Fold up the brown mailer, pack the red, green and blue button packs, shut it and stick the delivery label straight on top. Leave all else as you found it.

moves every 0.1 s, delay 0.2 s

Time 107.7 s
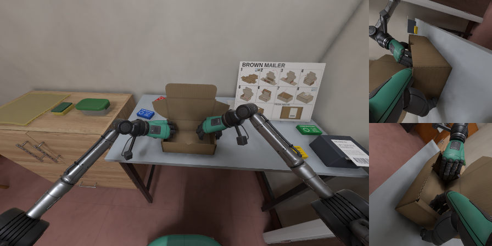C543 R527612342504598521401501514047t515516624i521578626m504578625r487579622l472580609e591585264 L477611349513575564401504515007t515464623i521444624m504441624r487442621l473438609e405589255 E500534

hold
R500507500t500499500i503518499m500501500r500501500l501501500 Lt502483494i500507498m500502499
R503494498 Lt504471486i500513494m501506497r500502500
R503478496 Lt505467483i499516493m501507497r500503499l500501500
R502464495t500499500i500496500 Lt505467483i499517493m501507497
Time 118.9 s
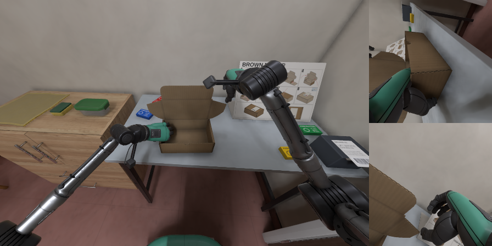C543 R539560354507590543506457590042t515518624i521575625m504575625r487575622l472578609e586582270 L474611347498571570400498499004t514464624i519445624m504445623r488445621l473442609e404591248 E500534

Lt505463481i495515493m499505498r500503499
hold
Li499517492m500506498
R492500500501498501500 L499509500
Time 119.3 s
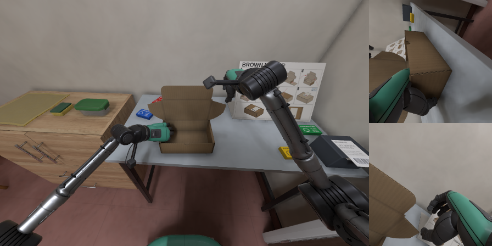C543 R539560354507590543506457590042t515518624i521575625m504575625r487575622l472578609e586582271 L474612347498572570400498499003t515464624i521446624m504445623r488445620l473442609e404591249 E500534

R479500499501496502500 L499511500
R468501499502495502500 L499513500
R464501499502494502500 L499514500
R461503499500495502500t500505500i500495500m500496500r500495500l500495500 L499515500
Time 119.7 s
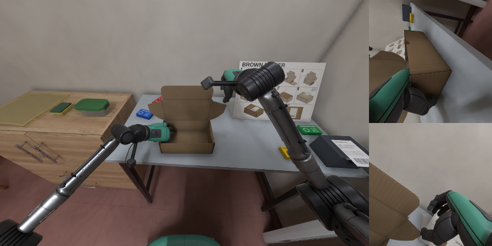C543 R535560354504590544504456590042t515518624i521575625m504575625r487575622l472578609e584583271 L474612347498572569400498499003t514463624i521445624m504444623r488444621l473442609e404591249 E500534

R458505499496497502500e475497515
R459509499494499501500t500506500i500494500m500491500r500495500l500491500
R467514499493500500500i500495500m500496500r500495500l500495500
R479516500495500500500t500503500i500495500m500496500r500495500l500495500
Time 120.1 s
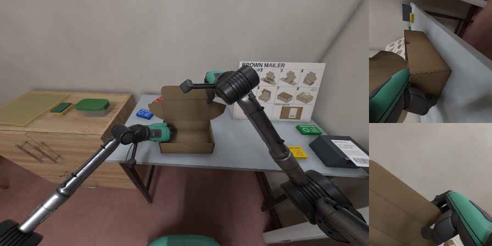C543 R518561353499590543499457590036t515522624i521572625m504572625r487572622l472574609e575583275 L474612347498572569400498499003t514463624i521445624m504445623r488444621l473442609e404591250 E500534

R491515501t500503500i500496500m500497500
R498511503503500500500t500503500 L499515500
R500504507507500500500m499500500
R500500511510500500500t500508498i500496499m500499499l500501500
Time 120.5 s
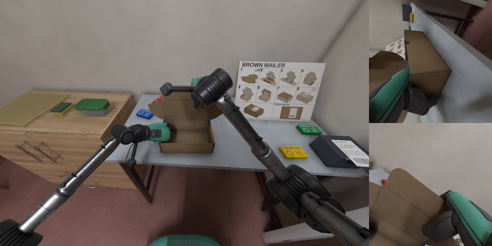C543 R509567351499593537499463593026t515526624i521566625m504567625r487566622l472568609e569584277 L474612347498572569400498499003t514463624i521445624m504445623r488444621l473442609e404591249 E500534

R500500513512500500500t500501500i500501500m500501500r500501500
R500501512512500500500t500497500i500504500m500502500r500503500l500503500 L499516500
R500502509511500500500t500495501
R500502508511500500500
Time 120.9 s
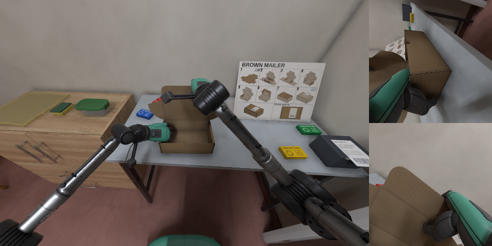C543 R509567355499587549499451587020t515530624i521563625m504565624r487566622l472568609e571585275 L474612347498572569400498499003t514463624i521445624m504445623r488444621l473442609e404591250 E500534

R500503507511500500500l501501500
R500505506511500500500t500498500i500503500m500503500r500503500l501505499
R500506504512500500500
R500507503513500500500t500500499e510505488
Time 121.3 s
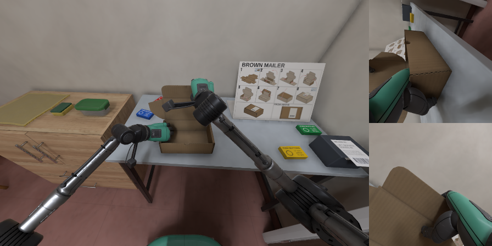C543 R509567358499578562499438578031t515522625i521568625m504568625r487569622l472571609e574587272 L474612347498572569400498499003t514463624i521445624m504445623r488444621l473442609e404591250 E500534

R500507503513501500500t500503499
R500509503512501500500t500500499i500505500m500505500r500504500l500505500
R500510503512500500500
R500511503511500500500t500499500
